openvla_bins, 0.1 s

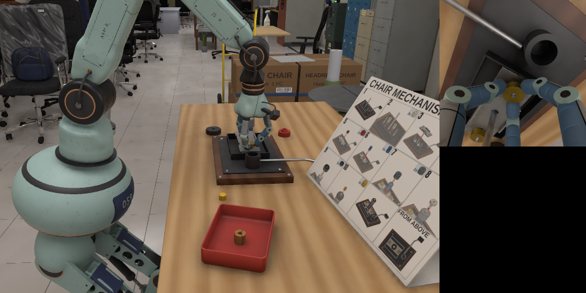R 86 -12 1042, 0 88 47, -100 4 -8, 21, tips 0 -18 146, 16 10 146, -16 10 147. Base. Camera 1304, 0 -92 -39

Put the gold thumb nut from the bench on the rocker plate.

128 127 127 129 127 128 11 127 126 129 132 130 130 124 130 130 128 128 128
